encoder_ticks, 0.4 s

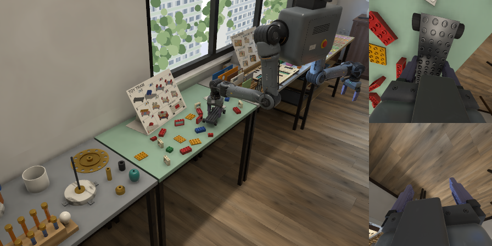R joints -2 -3 96 98 31 -95 -22, -55 -604 77, 0 0 -100, -97 26 0, 94. L joints -17 -4 15 107 -9 -90 -67, 320 312 53, -1 0 -100, -87 -50 1, 63. Torso joints 564. Base. Camera -960 1433 1080, 69 -48 -54, -57 -82 0
2021,2012,3142,3158,2405,962,1794,94,1856,1997,2216,3269,1947,1021,1289,63,564,0,0,2048

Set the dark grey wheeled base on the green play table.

2021,2011,3142,3158,2405,963,1794,94,1861,2001,2218,3227,1944,1063,1291,53,564,0,0,2048
